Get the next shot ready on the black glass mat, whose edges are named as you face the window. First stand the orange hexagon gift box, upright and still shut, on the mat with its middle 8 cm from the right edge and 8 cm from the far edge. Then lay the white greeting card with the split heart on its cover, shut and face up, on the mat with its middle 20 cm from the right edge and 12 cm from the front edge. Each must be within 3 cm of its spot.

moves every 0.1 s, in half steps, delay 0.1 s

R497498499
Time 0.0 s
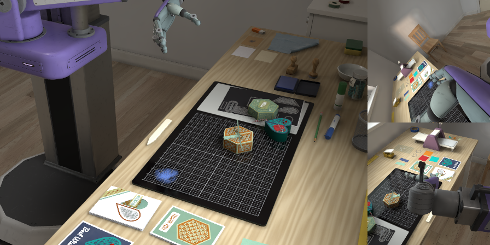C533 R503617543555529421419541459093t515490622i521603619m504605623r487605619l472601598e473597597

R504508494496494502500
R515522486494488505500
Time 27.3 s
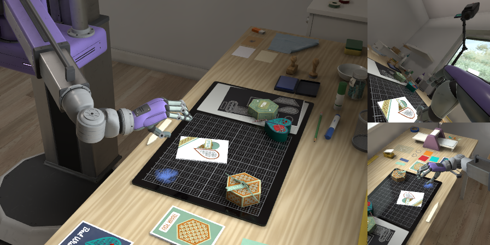C533 R501662500568568528563427526060t515510622i521585623m504585623r487586619l473585606e438642496

hold
hold
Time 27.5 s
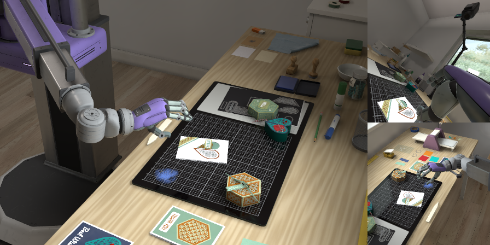C533 R501662500568568528563427526060t515510622i521585623m504585623r487586619l473585605e438642496

hold
hold
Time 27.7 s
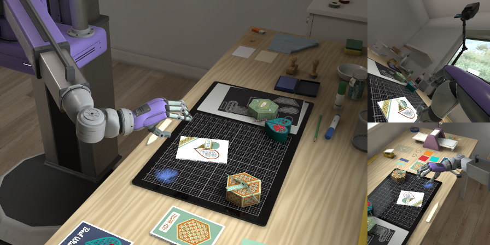C533 R501662500568568528563427526060t515510622i521585623m504585623r487586619l473586605e438642496

hold
hold
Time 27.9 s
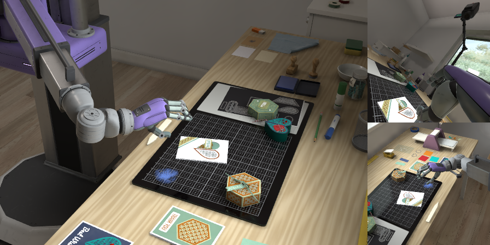C533 R501662500568568528563427526060t515510622i521585623m504585623r487586619l473586605e438642496

done
